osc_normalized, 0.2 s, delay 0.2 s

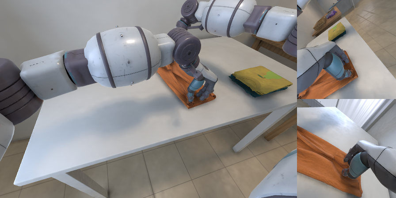R 771 -474 847, -1 -3 -100, 16 99 -3, 30, tips 21 33 154, 30 83 154, 6 83 155. L 480 -410 837, 0 3 -100, 16 99 3, 30, tips 21 -33 153, 30 -83 154, 5 -83 155. Base. Head -30 46. Camera 250 -40 1222, 60 -35 -72, -50 -86 0

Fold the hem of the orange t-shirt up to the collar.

[-0.005, -0.041, -0.003, -0.060, 0.002, 0.000, 0.49, 0.000, 0.000, 0.000, 0.000, 0.000, 0.000, 0.000, 0.000, 0.000, -0.003, -0.019, 0.001, -0.055, 0.003, 0.003, 0.51, 0.000, 0.000, 0.000, 0.000, 0.000, 0.000, 0.000, 0.000, 0.000, 0.000, 0.000, 0.000, 0.000, 0.000]
